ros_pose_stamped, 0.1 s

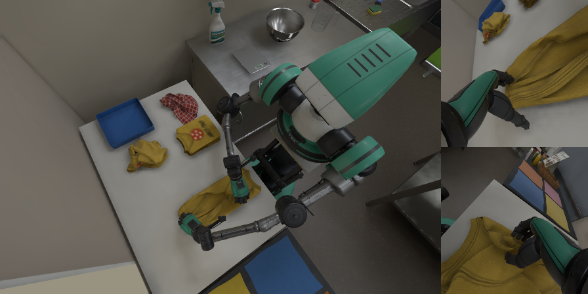R 357 31 861, -1 0 -100, 12 99 0, 44, tips 15 17 124, 21 76 125, 4 76 126, -12 77 121, -28 79 109. L 631 36 843, 7 8 -99, -14 99 7, 96, tips 15 12 123, 21 -105 124, 4 -106 125, -12 -106 121, -27 -102 104. Base. Camera 629 162 1916, -28 -34 -90, -83 55 5
right_pose: {position: {x: 0.3574, y: 0.0308, z: 0.8606}, orientation: {x: -0.059, y: -0.998, z: 0.001, w: 0.004}}
right_gripper: {position: 0.0438}
right_thumb: {thumb_x: 0.0154, thumb_y: 0.0174, thumb_z: 0.1242}
right_index: {index_x: 0.0209, index_y: 0.0761, index_z: 0.1253}
right_middle: {middle_x: 0.0037, middle_y: 0.0762, middle_z: 0.1256}
right_ring: {ring_x: -0.0124, ring_y: 0.0769, ring_z: 0.1213}
right_little: {little_x: -0.0278, little_y: 0.0789, little_z: 0.1092}
left_pose: {position: {x: 0.6311, y: 0.0355, z: 0.8426}, orientation: {x: -0.069, y: 0.996, z: 0.039, w: 0.040}}
left_gripper: {position: 0.0960}
left_thumb: {thumb_x: 0.0149, thumb_y: 0.0118, thumb_z: 0.1231}
left_index: {index_x: 0.0213, index_y: -0.1052, index_z: 0.1240}
left_middle: {middle_x: 0.0041, middle_y: -0.1058, middle_z: 0.1251}
left_ring: {ring_x: -0.0125, ring_y: -0.1062, ring_z: 0.1214}
left_little: {little_x: -0.0272, little_y: -0.1015, little_z: 0.1037}
base: {forward: 0.0000, left: 0.0000, turn_left: 0.000}

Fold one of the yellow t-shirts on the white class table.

right_pose: {position: {x: 0.3577, y: 0.0308, z: 0.8682}, orientation: {x: -0.059, y: -0.998, z: 0.001, w: 0.004}}
right_thumb: {thumb_x: 0.0153, thumb_y: 0.0167, thumb_z: 0.1246}
right_index: {index_x: 0.0215, index_y: 0.0769, index_z: 0.1256}
right_middle: {middle_x: 0.0036, middle_y: 0.0764, middle_z: 0.1256}
right_ring: {ring_x: -0.0123, ring_y: 0.0774, ring_z: 0.1217}
right_little: {little_x: -0.0274, little_y: 0.0782, little_z: 0.1093}
left_pose: {position: {x: 0.6305, y: 0.0378, z: 0.8532}, orientation: {x: -0.076, y: 0.996, z: 0.028, w: 0.039}}
left_gripper: {position: 0.0777}
left_thumb: {thumb_x: 0.0150, thumb_y: -0.0001, thumb_z: 0.1243}
left_index: {index_x: 0.0213, index_y: -0.0886, index_z: 0.1251}
left_middle: {middle_x: 0.0041, middle_y: -0.0933, middle_z: 0.1251}
left_ring: {ring_x: -0.0124, ring_y: -0.0936, ring_z: 0.1214}
left_little: {little_x: -0.0272, little_y: -0.0905, little_z: 0.1090}
